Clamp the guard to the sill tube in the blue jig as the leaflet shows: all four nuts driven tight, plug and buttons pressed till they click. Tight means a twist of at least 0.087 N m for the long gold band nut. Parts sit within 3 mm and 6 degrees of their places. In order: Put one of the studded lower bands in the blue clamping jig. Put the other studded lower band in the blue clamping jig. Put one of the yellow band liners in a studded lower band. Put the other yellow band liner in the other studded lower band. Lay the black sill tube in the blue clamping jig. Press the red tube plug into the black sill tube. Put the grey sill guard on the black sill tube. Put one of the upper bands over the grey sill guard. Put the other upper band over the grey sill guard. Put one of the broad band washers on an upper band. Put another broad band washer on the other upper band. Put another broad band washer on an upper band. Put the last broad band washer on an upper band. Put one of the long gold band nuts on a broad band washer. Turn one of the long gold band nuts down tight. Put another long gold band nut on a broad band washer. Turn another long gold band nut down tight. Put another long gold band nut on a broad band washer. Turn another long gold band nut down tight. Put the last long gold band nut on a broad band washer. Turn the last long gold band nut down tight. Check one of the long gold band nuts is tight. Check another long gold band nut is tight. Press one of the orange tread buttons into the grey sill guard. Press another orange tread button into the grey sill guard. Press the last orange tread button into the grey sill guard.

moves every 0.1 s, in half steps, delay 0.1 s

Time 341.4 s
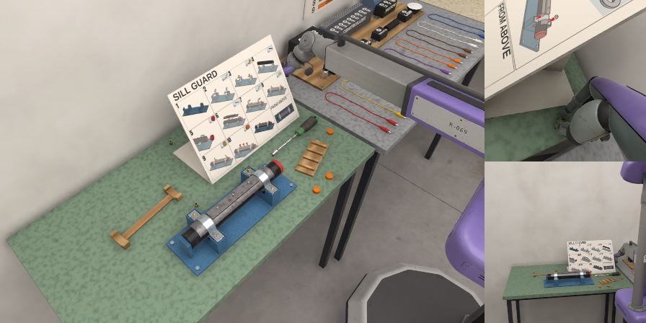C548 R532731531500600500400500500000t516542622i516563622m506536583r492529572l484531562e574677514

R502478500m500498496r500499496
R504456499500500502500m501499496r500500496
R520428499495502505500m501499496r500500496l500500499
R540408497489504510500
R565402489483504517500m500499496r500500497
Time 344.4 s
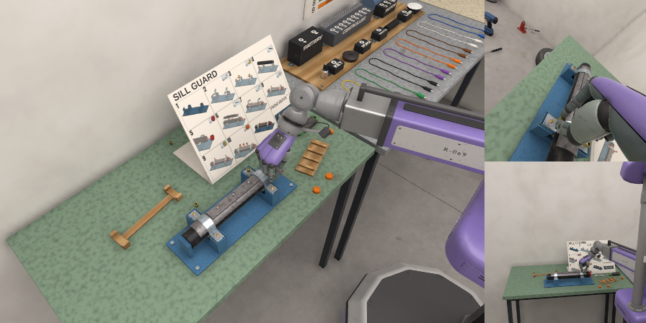C548 R522708413500600501428501431000t515542622i516563622m507533571r492529564l483531556e563657424

hold
hold
hold
Rt501509497
R503498504
hold
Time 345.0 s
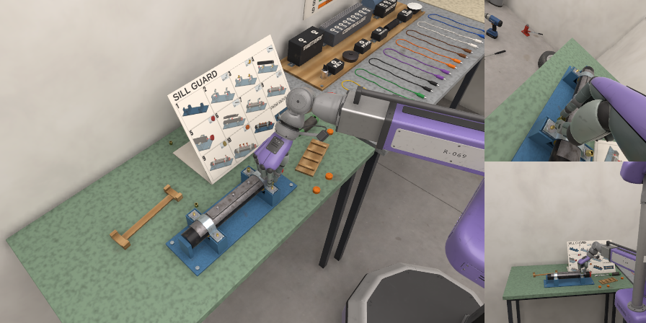C548 R521709411500600500430500429000t515542622i516563622m507533571r492529564l483531556e561658424

hold
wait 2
R505500503
R507502507
R510504509
R507508505
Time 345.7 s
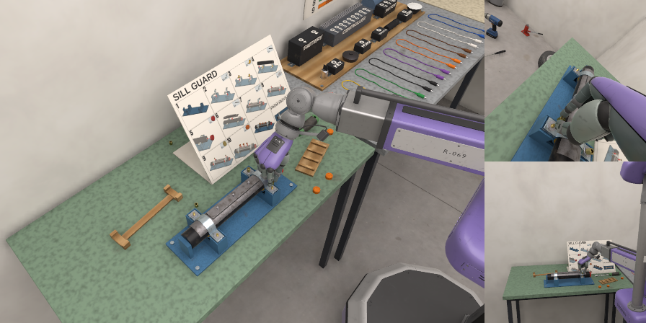C548 R522709412500600500430500429000t515542622i516563622m507533571r492529564l483531556e562658424

R504510501
R502510500
R502508500
R502506500
R502506502
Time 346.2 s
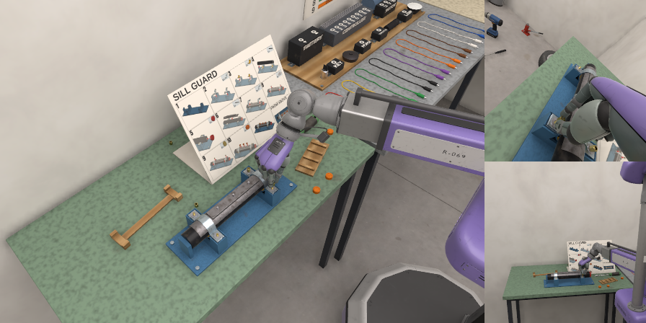C548 R522711413500600500430500429000t515542622i516563622m507533571r492529564l483531556e562660425

R502504502t502509496
R502504502
R502504500
R502504500
hold
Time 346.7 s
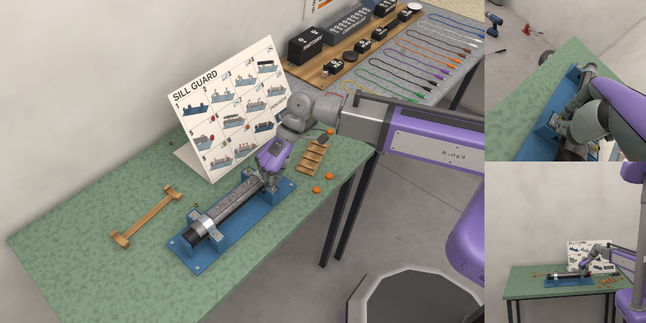C548 R522713413500600500430500429000t516542622i516563622m507533571r492529564l483531556e562662425

R502502502
hold
hold
hold
hold
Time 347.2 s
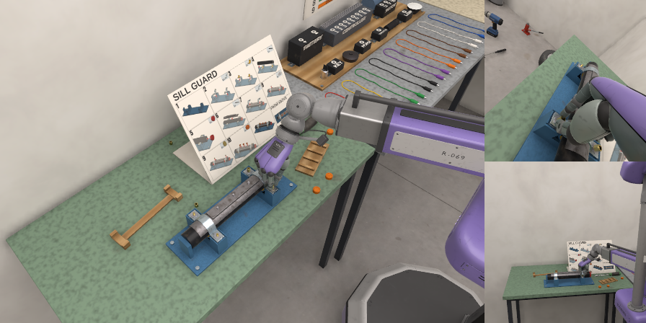C548 R522714413500600500430500429000t516543622i516563622m507533571r492529564l483531556e562662425

hold
hold
Rt501508497
hold
hold
R502498498
R499500496
R497500494
R497500496500502500500
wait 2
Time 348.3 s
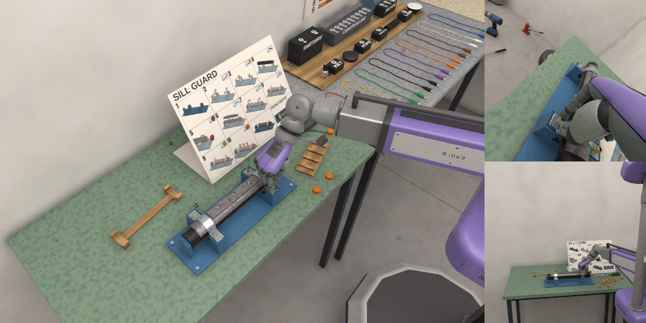C548 R522714412500600500429500429000t516541623i516561622m507533571r492529564l483531556e561662424

Rt501508497i501492498m500500501r500500501l500500501
Rt500498500i500502500m500500503r500500503l500500502
Rt500495500i500505500m500501504r500500504l500500503
Rt497497500i503505500m500501504r500501504l500500504
Rt493500500i507502500m500501504r500501503
Rt490503500i509498500r500501503l500500503
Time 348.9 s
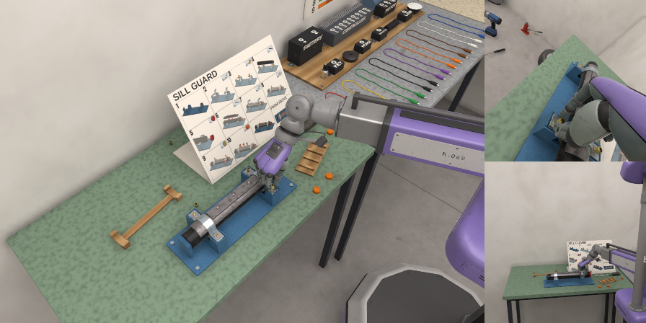C548 R521714412500600500429500429000t515536623i518565622m507534575r492529569l483531560e561662424

Rt491505500i508496500m500501503
Rt497507499i503494499r500500502l500501502
Rt503510498i498491499m500500502r500500502
Rt507514497i495489498
Rt509511498i496493499m500499503l500500501
